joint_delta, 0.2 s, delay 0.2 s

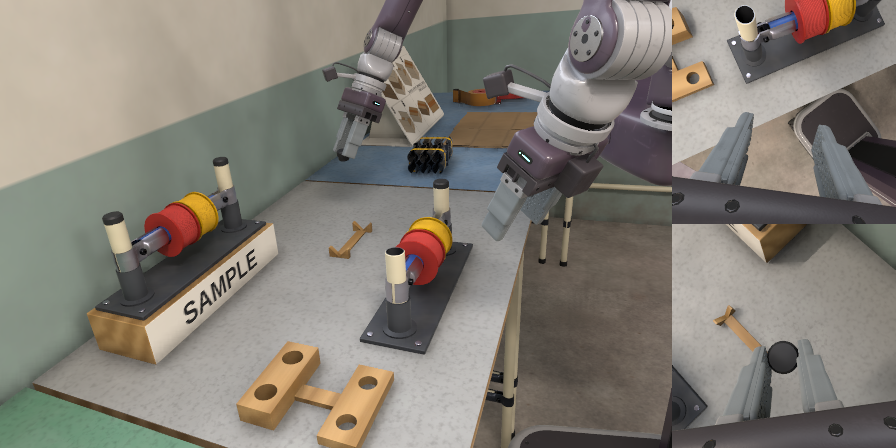R joints 6 40 18 91 -115 -22 -107, 568 -163 175, 37 30 -88, 67 -74 3, 27. L joints 48 6 29 135 68 29 19, 275 276 215, 31 -33 -89, -73 -69 0, 56. Torso joints 806. Base. Camera 341 853 476, 23 -88 -41, -97 -21 -10

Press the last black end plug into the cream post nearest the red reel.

R365445501550475485509473 L501500500500500501500500 B500500500
